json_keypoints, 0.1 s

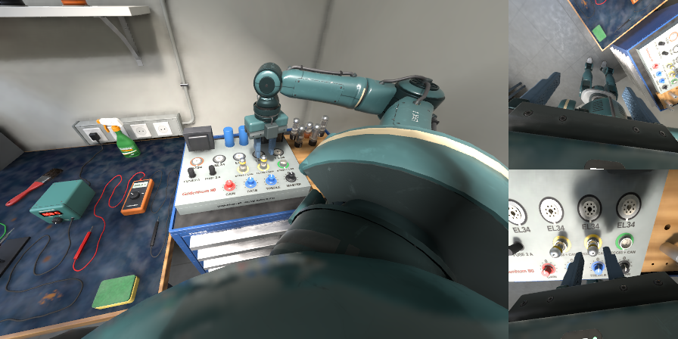R 332 -402 123, 0 0 -100, -48 -88 0, 35. L 360 142 490, 0 0 -100, 0 -100 0, 110. Base. Head -49 44. Camera 82 -62 457, 46 -54 -70, -76 -65 0
{"right": {"points": [331.4, -402.6, 243.0, 344.8, -378.5, 123.0, 318.6, -426.4, 122.9]}, "left": {"points": [359.6, 142.5, 610.4, 359.8, 77.4, 490.5, 359.5, 207.4, 490.4]}, "base": [0.0, 0.0, 0.000], "head": [-0.863, 0.775]}

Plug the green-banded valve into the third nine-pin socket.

{"right": {"points": [322.6, -415.4, 258.9, 335.0, -390.8, 139.0, 310.8, -439.8, 138.9]}, "left": {"points": [359.6, 142.4, 610.3, 359.8, 77.3, 490.3, 359.5, 207.3, 490.2]}, "base": [-0.2, 0.0, 0.000], "head": [-0.860, 0.774]}
